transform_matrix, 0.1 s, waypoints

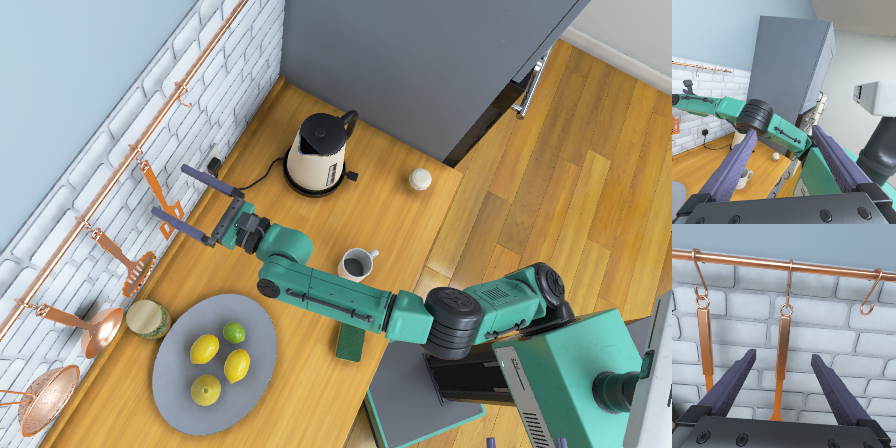R 657 -554 1402, 70 -71 0, -71 -70 0, 80. L 286 -6 1541, -32 -95 -7, -90 27 35, 80. Camera 612 -203 2244, -23 -24 -94, -94 32 15
right matrix: 0.002 -0.711 0.703 0.657 -0.002 -0.703 -0.711 -0.554 1.000 0.000 -0.003 1.402; gripper: 0.080
left matrix: 0.310 -0.897 -0.315 0.286 -0.172 0.273 -0.947 -0.006 0.935 0.348 -0.069 1.541; gripper: 0.080

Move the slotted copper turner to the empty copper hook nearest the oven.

right matrix: -0.001 -0.715 0.699 0.686 -0.011 -0.699 -0.715 -0.582 1.000 -0.008 -0.008 1.400
left matrix: 0.309 -0.897 -0.316 0.285 -0.172 0.274 -0.946 -0.006 0.935 0.347 -0.070 1.541
